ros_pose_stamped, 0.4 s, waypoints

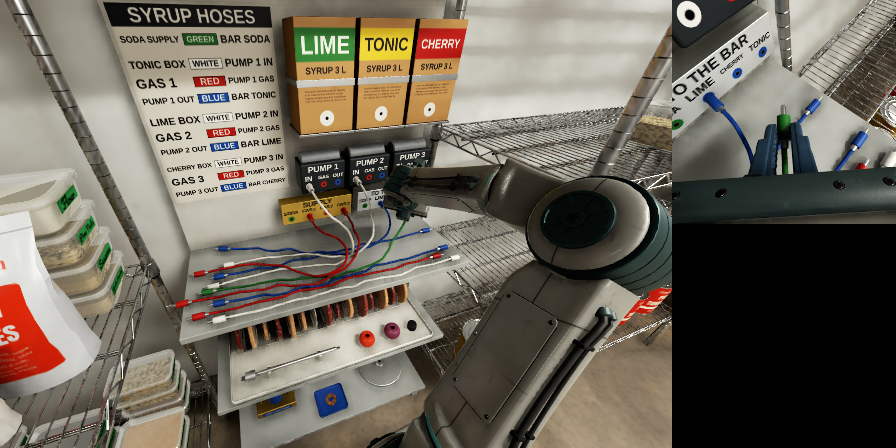R 551 -347 111, 49 -53 -69, -75 -66 -1, 13. Base. Head -23 34. Camera 5 115 530, 76 -33 -56, -39 -92 0
pose: {position: {x: 0.5509, y: -0.3466, z: 0.1108}, orientation: {x: 0.839, y: -0.379, z: 0.359, w: 0.154}}
gripper: {position: 0.0128}
base: {forward: 0.0000, left: 0.0000, turn_left: 0.000}
head: {pan: -0.405, tilt: 0.594}

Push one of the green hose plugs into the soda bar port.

pose: {position: {x: 0.5827, y: -0.3042, z: 0.0957}, orientation: {x: 0.900, y: -0.196, z: 0.389, w: 0.029}}
gripper: {position: 0.0000}
base: {forward: -0.0001, left: 0.0000, turn_left: 0.000}
head: {pan: -0.404, tilt: 0.595}
